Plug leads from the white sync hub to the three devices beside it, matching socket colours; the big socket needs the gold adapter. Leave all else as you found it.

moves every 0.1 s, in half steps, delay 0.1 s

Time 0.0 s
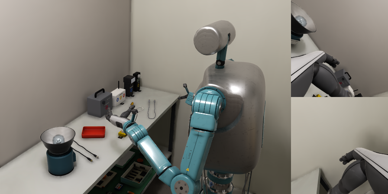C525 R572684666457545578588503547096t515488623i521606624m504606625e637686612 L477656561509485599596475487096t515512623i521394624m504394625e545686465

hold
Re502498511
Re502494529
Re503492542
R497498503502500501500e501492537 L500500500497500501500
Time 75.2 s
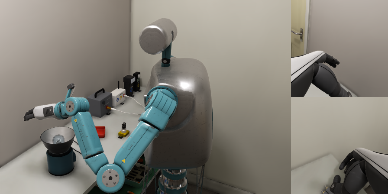C525 R535706712479564574596500528010t517529606i517565608m506543574e581675626 L402640508463555575590501544096t515512623i521394624m504394625e477664446

B504515540
B502508522
hold
hold
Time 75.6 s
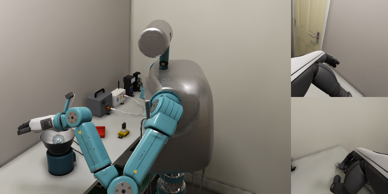C525 R516706704471564571593500537010t517529606i517565608m506543574e568675623 L404640488455554571585500553096t515512623i521394624m504394625e488664432

hold
hold
hold
hold
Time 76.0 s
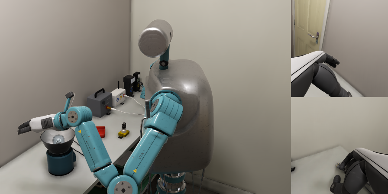C525 R517706705471564571593500537010t517529606i517565608m506543574e568675623 L404640489456555571585500553096t515512623i521394624m504394625e488664432

R513494501496502499500
R530488501493504497500
R551480502486508497500
R562480505481512495500e524478505
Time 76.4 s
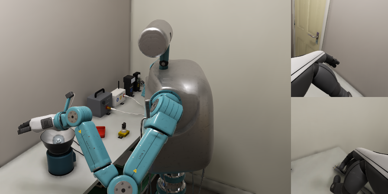C525 R521705705474567569594500535010t517529606i517565608m506543574e569674623 L404640489456555571585501553096t515512623i521394624m504394625e488664432

R553504508485510494500e518484505
R533530509491506496500e506494500
R514540508e497504497
R502536505e493508497
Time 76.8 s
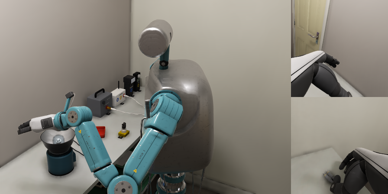C525 R531707706480574564596500530010t517529606i517565608m506543574e573671623 L404640489456555571585501553096t515512623i521394624m504394625e488664432

R499522502
hold
R500500500
hold
R499500504
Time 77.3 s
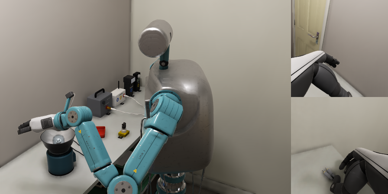C525 R531711707480574564596500530010t517529606i517565608m506543574e572672623 L404640489456555571585501553096t515512623i521394624m504394625e488664432

R497504514
R494508528
R490510543
R487512551e476502540
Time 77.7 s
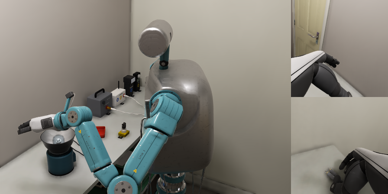C525 R530712711480574564596500529010t517529606i517565608m506543574e570673625 L404640489456555571585501553096t515512623i521394624m504394625e488664432

R486512553e476500540
R488514547e474500533
R492516531e481502521
R495518513
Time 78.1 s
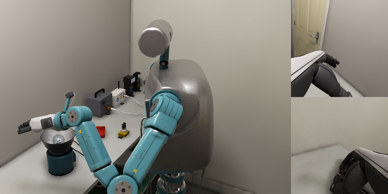C525 R527715721480574564596500529010t517529606i517565608m506543574e564673632 L404640489456555571585501553096t515512623i521394624m504394625e488664432

R497518503
R494516500
R484512498
R474510496m500500501
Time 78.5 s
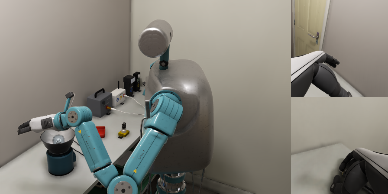C525 R526718722481574564596500529010t517529606i517565608m506544573e562674633 L404640489456555571585501553096t515512623i521394624m504394625e488664432

R468512494
R468512494m500500501
R466512493
R466512493
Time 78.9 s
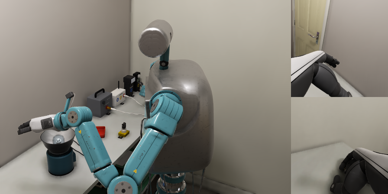C525 R520718721481574564595499530010t517529606i517565608m506544575e559676635 L404640489456555571585500553096t515512623i521394624m504394625e488664432

R470512495e483506506
R472512494m501499499
R484510496
hold
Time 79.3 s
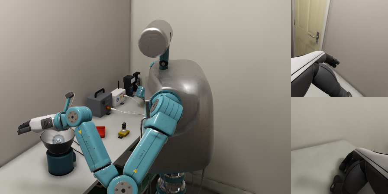C525 R514719720481575564596499530010t517529606i517565608m506543574e555677636 L404640489456555571585500553096t515512623i521394624m504394625e488664432

hold
hold
R506490496m499500500
R513482488
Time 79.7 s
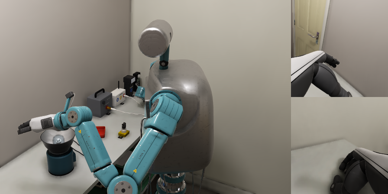C525 R514719720480574564596500530010t518529606i517565608m507543574e554678636 L404640489456555571585501553096t515512623i521394624m504394625e488664432

R515474473
R516472459500502500500
R518476449501506498500e526498472
R520484448501508498500e524498471
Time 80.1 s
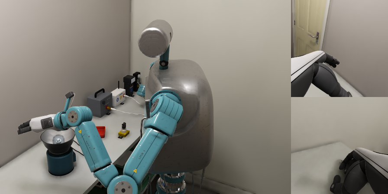C525 R518713713481574564596500529010t518529606i517565608m506543574e559677632 L404640489456555571585501553096t515512623i521394624m504394625e488664432

R519490458500506500500e521500474
R514492469
R507496483500502500500
hold
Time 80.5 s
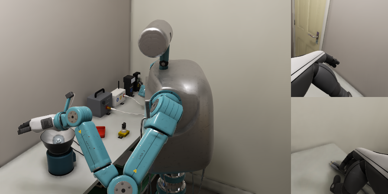C525 R521711705483574565597500525010t518529606i517565608m506543574e564677627 L404640489456555571585500553096t515512623i521394624m504394625e488664432

hold
hold
R509508505500502500500
R515518510
R516522513500502500500
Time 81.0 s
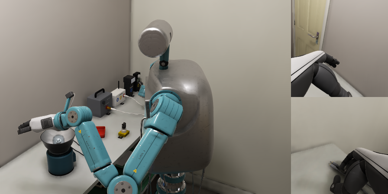C525 R522712705484574565597500524010t518529606i517565608m506543574e564677626 L404640489456555571585501553096t515512623i521394624m504394625e488664432

R517520511500502500500
R510512506
hold
hold
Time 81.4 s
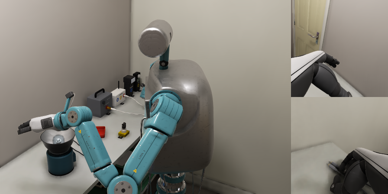C525 R525715708485574565597500523010t518529606i517565608m506543574e564677626 L404640489456555571585501553096t515512623i521394624m504394625e488664432

R502508507
R501516513498502499500
R500518511
R500514504
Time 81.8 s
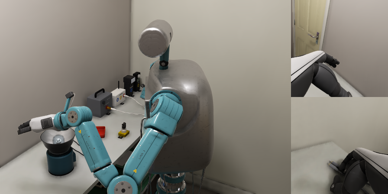C525 R525717709485574565597500523010t518529606i517565608m506543574e563678626 L404640489456555571585501553096t515512623i521394624m504394625e488664432

R500508500
hold
hold
hold
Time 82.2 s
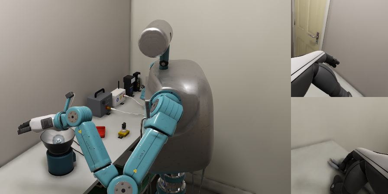C525 R525719710485575565597500522010t518529606i518565607m506543574e562678626 L404640489456555571585501553096t515512623i521394624m504394625e488664432

hold
R495502502500504500500
R492502503500508500500e484504513
R487502506499514502500i500499501e475508516
